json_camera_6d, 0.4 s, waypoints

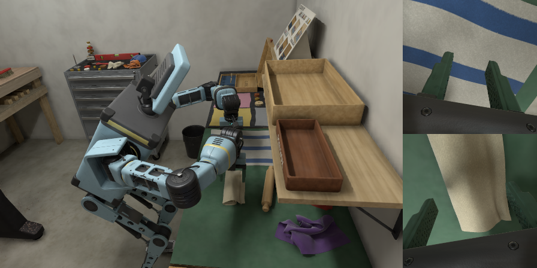R 131 190 1155, 7 85 51, 99 1 -16, 84. L 153 29 1367, 9 85 52, -99 3 12, 40. Base. Camera 833, -8 -85 -52
{"right": {"position": [0.131, 0.190, 1.155], "rotation": [0.142, -0.519, 0.843, 0.987, 0.011, -0.160], "gripper": 0.084}, "left": {"position": [0.153, 0.029, 1.367], "rotation": [-0.083, 0.529, -0.845, -0.993, 0.029, 0.116], "gripper": 0.040}, "base": [0.000, 0.000, 0.000]}

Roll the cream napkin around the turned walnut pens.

{"right": {"position": [0.132, 0.196, 1.182], "rotation": [0.143, -0.523, 0.840, 0.987, 0.010, -0.162], "gripper": 0.084}, "left": {"position": [0.153, 0.028, 1.367], "rotation": [-0.083, 0.528, -0.845, -0.993, 0.030, 0.116], "gripper": 0.040}, "base": [0.000, 0.000, 0.000]}
